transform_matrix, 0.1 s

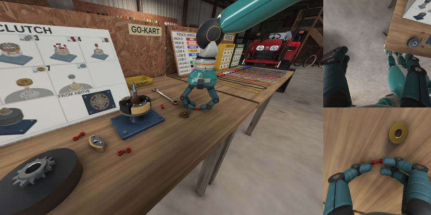R 323 -415 4, -1 -1 -100, 90 44 -1, 19, tips 0 -20 130, 12 19 131, -12 13 129. L 445 356 426, 0 0 -100, 0 -100 0, 126, tips 0 75 145, 12 -74 147, -12 -74 147. Base. Head -46 30. Camera 171 -65 212, 60 -62 -50, -72 -70 0
right matrix: -0.437 0.899 -0.008 0.323 0.899 0.437 -0.007 -0.415 -0.003 -0.010 -1.000 0.004; gripper: 0.019; thumb: 0.000 -0.020 0.130; index: 0.012 0.019 0.131; middle: -0.012 0.013 0.129
left matrix: 1.000 0.000 0.003 0.445 0.000 -1.000 -0.005 0.356 0.003 0.005 -1.000 0.426; gripper: 0.126; thumb: 0.000 0.075 0.145; index: 0.012 -0.074 0.147; middle: -0.012 -0.074 0.147
base: 0.000 0.000 0.000
head: -0.801 0.519

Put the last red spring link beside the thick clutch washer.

right matrix: -0.437 0.899 -0.008 0.323 0.900 0.437 -0.008 -0.415 -0.004 -0.011 -1.000 0.004; gripper: 0.004; thumb: 0.000 -0.018 0.128; index: 0.012 0.015 0.130; middle: -0.012 0.012 0.129
left matrix: 1.000 0.000 0.003 0.445 0.000 -1.000 -0.004 0.355 0.003 0.004 -1.000 0.426
